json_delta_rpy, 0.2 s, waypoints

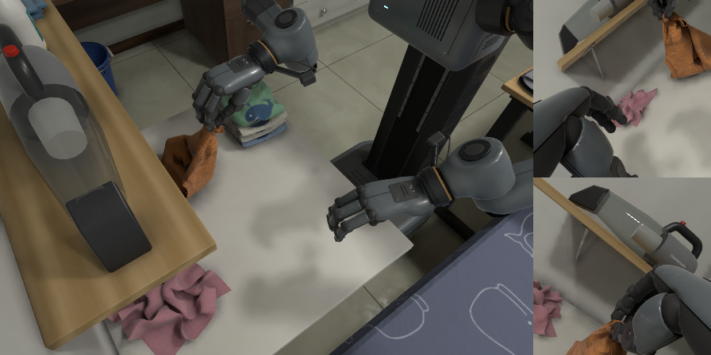R 619 -38 971, 51 -1 -86, 86 -4 51, 0, tips 18 42 121, 24 57 124, 6 57 124, -13 53 120. L 506 254 899, 29 -15 -94, -86 39 -33, 70, tips 17 -4 124, 28 -90 125, 6 -90 125, -17 -91 121. Base. Camera 827 426 1496, -33 -47 -82, -81 58 0

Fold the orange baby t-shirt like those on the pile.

{"right": {"position": {"x": -12.8, "y": 11.2, "z": 32.4}, "rotation": {"roll": -0.2, "pitch": -5.6, "yaw": 4.0}, "thumb": {"thumb_x": 1.0, "thumb_y": 7.8, "thumb_z": -3.3}, "index": {"index_x": -1.0, "index_y": -6.8, "index_z": -2.4}, "middle": {"middle_x": 0.0, "middle_y": -3.0, "middle_z": -1.0}, "ring": {"ring_x": -0.1, "ring_y": -0.1, "ring_z": 0.0}}, "left": {"position": {"x": -0.1, "y": 0.1, "z": -0.2}, "grip": 0.72, "index": {"index_x": 0.1, "index_y": 0.2, "index_z": 0.0}, "middle": {"middle_x": 0.0, "middle_y": -0.5, "middle_z": 0.0}, "ring": {"ring_x": -0.1, "ring_y": -0.5, "ring_z": 0.0}}, "base": {"forward": -0.1, "left": 0.0, "turn_left": 0.0}}
